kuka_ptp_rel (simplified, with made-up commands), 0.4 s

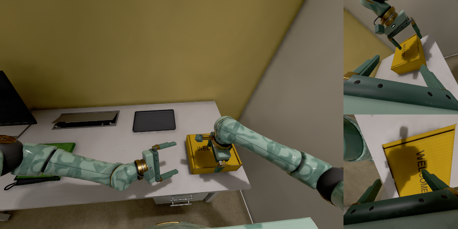R joints 31 41 -52 110 84 -114 0, 371 -214 124, 0 1 -100, 100 -2 0, 110. L joints 68 30 -125 105 -66 -36 90, 358 -36 175, 34 -91 -26, -63 -1 -78, 110. Torso joints 417. Base. Head -5 48. Camera 120 -7 703, 67 -6 -74, -9 -100 0

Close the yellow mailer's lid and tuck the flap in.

R: PTP_REL {A1 -3.56, A2 15.90, A3 7.66, A4 12.90, A5 9.01, A6 5.72, A7 8.15}
L: PTP_REL {A1 0.00, A2 0.04, A3 0.00, A4 -0.03, A5 -0.16, A6 0.01, A7 0.15}
